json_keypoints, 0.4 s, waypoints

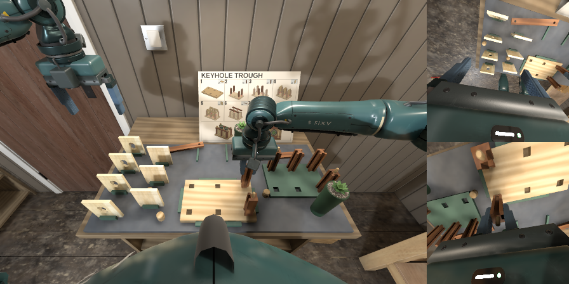R 421 -105 125, 0 0 -100, 0 100 0, 24. L 475 295 310, -1 0 -100, 0 -100 0, 110. Base. Head 0 45. Camera 111 0 556, 71 0 -71, 0 -100 0
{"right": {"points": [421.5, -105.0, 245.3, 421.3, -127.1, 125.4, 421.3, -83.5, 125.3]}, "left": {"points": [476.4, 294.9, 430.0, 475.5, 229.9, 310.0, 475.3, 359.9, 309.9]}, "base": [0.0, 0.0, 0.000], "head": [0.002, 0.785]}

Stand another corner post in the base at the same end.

{"right": {"points": [421.2, -105.2, 233.3, 421.0, -115.5, 113.3, 421.0, -95.5, 113.2]}, "base": [-0.2, 0.2, 0.000]}
